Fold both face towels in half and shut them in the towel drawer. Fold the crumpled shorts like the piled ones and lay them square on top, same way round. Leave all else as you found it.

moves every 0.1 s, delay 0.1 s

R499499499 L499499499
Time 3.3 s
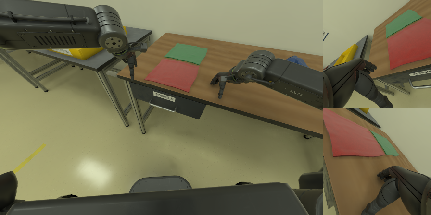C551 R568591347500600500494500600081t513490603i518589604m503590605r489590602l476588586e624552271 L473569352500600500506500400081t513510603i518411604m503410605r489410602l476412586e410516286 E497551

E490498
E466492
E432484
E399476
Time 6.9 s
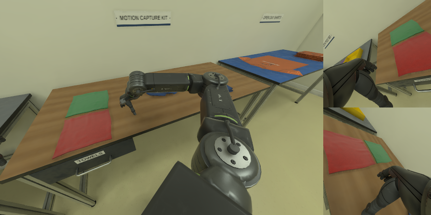C540 R460595356500600500422500562081t513490603i518589604m503590605r489590602l476588586e554556346 L392573288500600500578500438081t513510603i518411604m503410605r489410602l476412586e399520197 E448540

B496513486
B492526472
B489538458
B487548447
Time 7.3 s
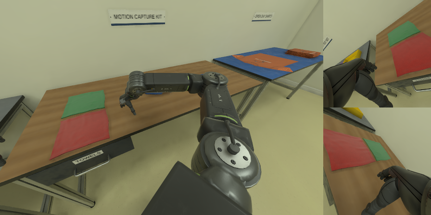C540 R459595355500600499422500562081t513490603i518589604m503590605r489590602l476588586e552556347 L392573287500600500578500438081t513510603i518411604m503410605r489410602l476412586e400520196 E448540

B485556438
B484561432
L500500500 B483563430
B484562431
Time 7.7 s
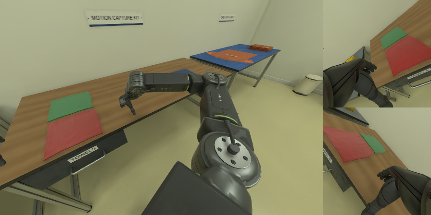C540 R459595355500600500422500562081t513490603i518589604m503590605r489590602l476588586e551556350 L392573287500600500578500438081t513510603i518411604m503410605r489410602l476412586e401520197 E448540

B485558436
B486551444
B488541454
B491530466
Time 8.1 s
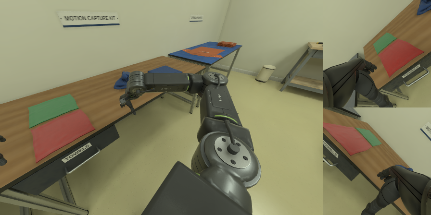C540 R459595356500600500422500562081t513490603i518589604m503590605r489590602l476588586e552556350 L392573288500600500578500438081t513510603i518411604m503410605r489410602l476412586e401520199 E448540

B495517480
hold
hold
hold
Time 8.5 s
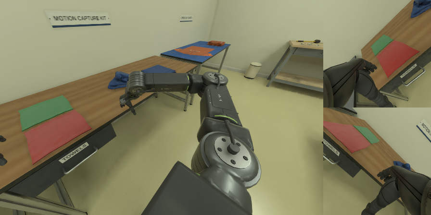C540 R459595356500600500422500562081t513490603i518589604m503590605r489590602l476588586e554556346 L392573288500600500578500438081t513510603i518411604m503410605r489410602l476412586e400520198 E448540

hold
R500498497
hold
hold
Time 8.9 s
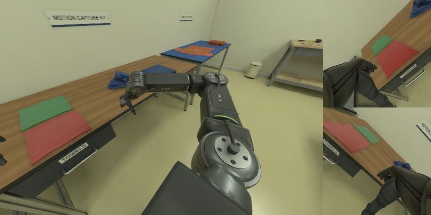C540 R459595356500600500422500562081t513490603i518589604m503590605r489590602l476588586e554556346 L392573288500600500578500438081t513510603i518411604m503410605r489410602l476412586e399520198 E448540

hold
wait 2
E501500
E515503
E543510
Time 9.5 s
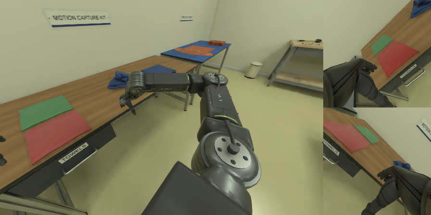C540 R459595356500600500422500563081t513490603i518589604m503590605r489590602l476588586e554556346 L392573288500600500578500438081t513510603i518411604m503410605r489410602l476412586e399520198 E448540

E578517
E609525
E629529
E635530
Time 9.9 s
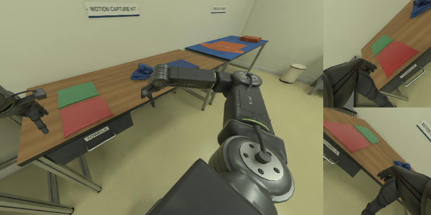C543 R493594363500600500440500580081t513490603i518589604m503590605r489590602l476588586e582555330 L411572314500600500560500420081t513510603i518411604m503410605r489410602l476412586e395519225 E463543

E625528
E599522
E563514
hold
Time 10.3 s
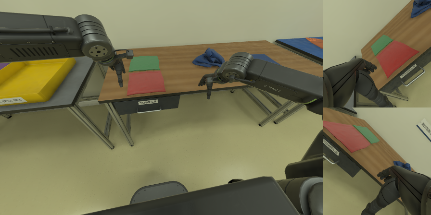C550 R562592350500600500489500599081t513490603i518589604m503590605r489590602l476588586e622553277 L466569350500600500511500401081t513510603i518411604m503410605r489410602l476412586e408516281 E494550

hold
hold
hold
hold
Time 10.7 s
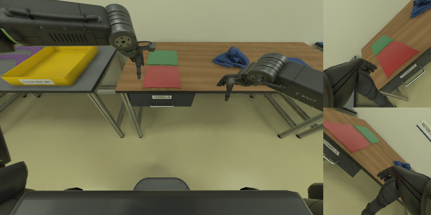C552 R575591343500600500500500600081t513490603i518589604m503590605r489590602l476588586e626552263 L480569353500600500500500400081t513510603i518411604m503410605r489410602l476412586e414516292 E500552

hold
L503509497503500500500t500498501i500502501m500502500r500502500l500501501
L507519495505500500500t500493501i500507501m500508500r500508500l500505503
L512534493509500500500t500489501i500512501m500512500r500512500l500509504
L516543493511500500500t500488500i500512500m500512500r500512500l501509504
L517550493513501500500t500488500i500511500m500512500r500512500l501508503
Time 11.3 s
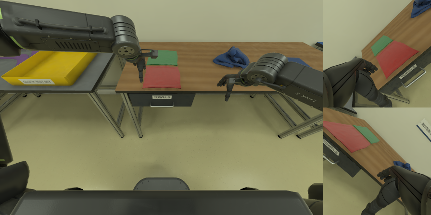C552 R575591343500600500500500600081t513490603i518589604m503590605r489590602l476588586e626552263 L482574353500600505500505400074t513504605i518418606m503417605r490417602l476417588e415517293 E500552

L518552495514501499500t500488500i500511500m500512500r500512500l500509502e517521520
L518553496514501499500t500487500i500512500m500512500r500512500l500509501
L518552497514501499500t500495500i500501500m500501500r500505500
L517552498514500499500t501485498i500506499m500502499r500504500l500506500
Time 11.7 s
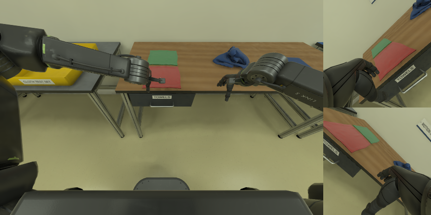C552 R575591343500600500500500600081t513490603i518589604m503590605r489590602l476588586e626552263 L488591352500598519499519402045t513490605i518433606m503432605r490432602l477429592e420524299 E500552

L517552500514500499500t500498500i500503500m500504500r500503500e526539522
L516553502514500499500t500496500m500503500l500504500e528541520
L516553504513501500500t501486497i500510499m500507499e531545518
L516552506512501500500t500501500i500501500m500501500e528546514
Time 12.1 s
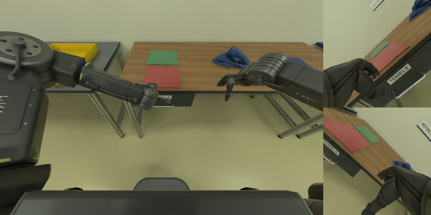C552 R575591343500600500500500600081t513490603i518589604m503590605r489590602l476588586e626552263 L494608353500594534499534406033t513482604i518437605m503436605r490437602l477434592e428536307 E500552

L515551508510501500500t499504500i500499500m500501500e529548511
L514548509508500500500e521551506
L512543510507500500500e511556501
L508536509505500499500e503554497
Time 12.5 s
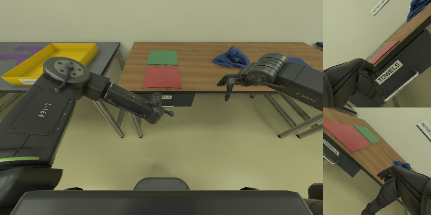C552 R575591343500600500500500600081t513490603i518589604m503590605r489590602l476588586e626552263 L499626355501589545498545411031t513482604i518438605m503438605r490437602l477436591e437552311 E500552

L505528508504500500500e500545495
L502517505
L500508502502500500500
hold
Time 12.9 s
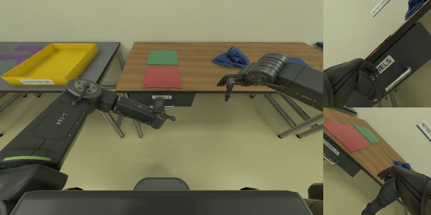C552 R575591343500600500500500600081t513490603i518589604m503590605r489590602l476588586e626552263 L502636358500587549499549413033t512484604i518438605m503438605r490437602l477436591e439567310 E500552

hold
hold
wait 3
L499498499
hold
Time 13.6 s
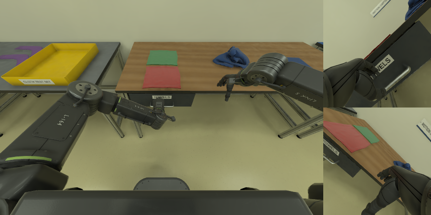C552 R575591343500600500500500600081t513490603i518589604m503590605r489590602l476588586e626552263 L502636359501587550499550413033t512484604i518438605m503438605r490437602l477436591e438568310 E500552

hold
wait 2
L499501500
L499503502
L499505503
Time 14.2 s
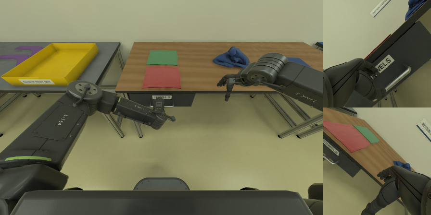C552 R575591343500600500500500600081t513490603i518589604m503590605r489590602l476588586e626552263 L502636359501587550499550413033t512484604i518438605m503438605r490437602l477436591e438568310 E500552

L499506503
L500506502
L500506502
L500506503
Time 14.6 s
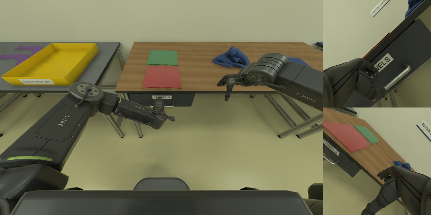C552 R575591343500600500500500600081t513490603i518589604m503590605r489590602l476588586e626552263 L502638360501587550499550413033t512484604i518438605m503438605r490437602l477436591e439569309 E500552

L499506503
L499506503e500509498
L499506503e498511497
L499506503
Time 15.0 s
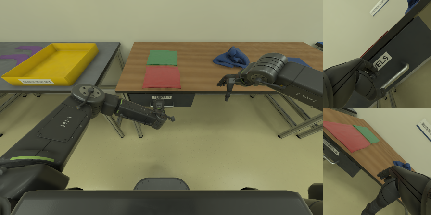C552 R575591343500600500500500600081t513490603i518589604m503590605r489590602l476588586e626552263 L502640361501587550499550413033t512484604i518438605m503438605r490437602l477436591e439571309 E500552

L500505503
L500505503
L500506502e502508498
L500506502e500510497
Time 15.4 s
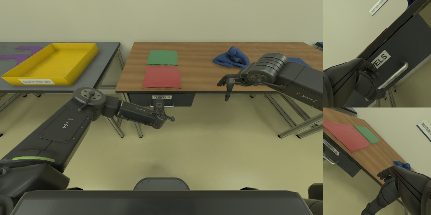C552 R575591343500600500500500600081t513490603i518589604m503590605r489590602l476588586e626552263 L502642362501587550499550413033t512484604i518438605m503438605r490437602l477436591e439574308 E500552

L499506503e500510497
L499506503e500509497
L499506503e500508497
L500505503e501508497
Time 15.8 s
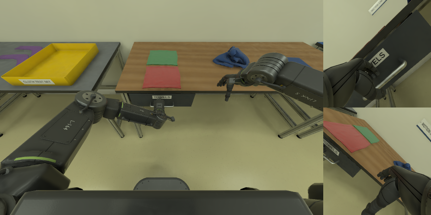C552 R575591343500600500500500600081t513490603i518589604m503590605r489590602l476588586e626552263 L502645363501587550499550413033t512484604i518438605m503438605r490437602l477436591e439577307 E500552

L500505503e502508498
L500506503e503508498
L499506503e502508498
L499506503e502508497
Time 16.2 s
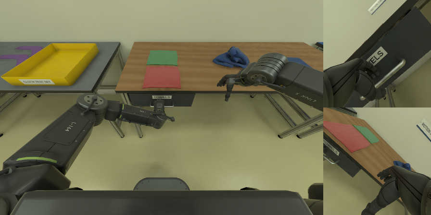C552 R575591343500600500500500600081t513490603i518589604m503590605r489590602l476588586e626552263 L502647365501587550499550413033t512484604i518438605m503438605r490437602l477436591e440579307 E500552

L499506502e502508497
L500505502e502508497
L500503501
hold
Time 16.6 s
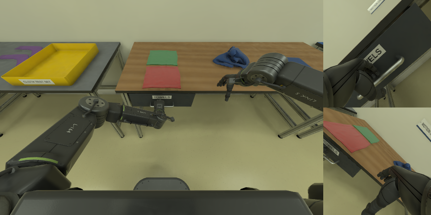C552 R575591343500600500500500600081t513490603i518589604m503590605r489590602l476588586e626552263 L502649366501587550499550413033t512484604i518438605m503438605r490437602l477436591e440582306 E500552

hold
L499500500
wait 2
L499499499t500496500i500505500m500504500r500505500l500506500
hold
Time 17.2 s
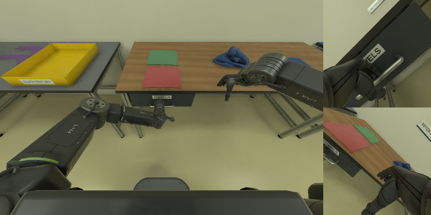C552 R575591343500600500500500600081t513490603i518589604m503590605r489590602l476588586e626552263 L502650366501587550499550413033t512484604i518438605m503438605r490437602l477436591e440583305 E500552

Li500505500m500504500r500505500
Lt500497500i500505500m500504500r500505500l500505500
Lt500497500i500505500m500504500r500505500l500505500
Li500505500m500504500r500505500l500505500
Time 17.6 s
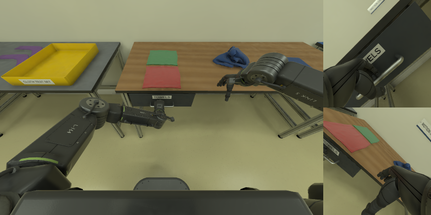C552 R575591343500600500500500600081t513490603i518589604m503590605r489590602l476588586e626552263 L502650366501587550499550413024t512480604i518444605m503442605r490443602l477442592e440583305 E500552

Lt500497500i500505500m500504500r500505500l500505500
Lt500497500i500505500m500504500r500505500l500505500
Lt500497500i500505500m500504500r500505500l500505500
Lt500497500i500501499m500505500r500500499l500505500
